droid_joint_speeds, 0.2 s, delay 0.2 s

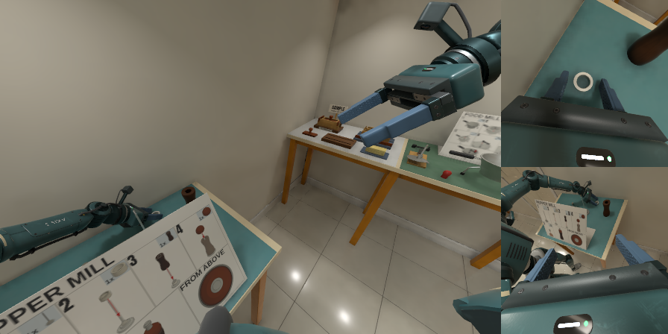R joints 64 69 -15 113 -54 91 -15, 363 -241 475, 22 76 -61, 94 -33 -7, 110. L joints 74 44 -110 57 -34 23 -64, 642 308 26, 56 -42 -71, -60 -80 0, 58. Torso joints 494. Base. Camera 117 -14 578, 82 -14 -56, -16 -99 0

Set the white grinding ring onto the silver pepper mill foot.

[0.00, 0.00, 0.00, 0.00, 0.00, 0.00, 0.00, 0.00, 0.00, -0.01, 0.00, -0.01, 0.00, 0.00, 0.00, 0.48, 0.000, 0.000, 0.000, 0.00]
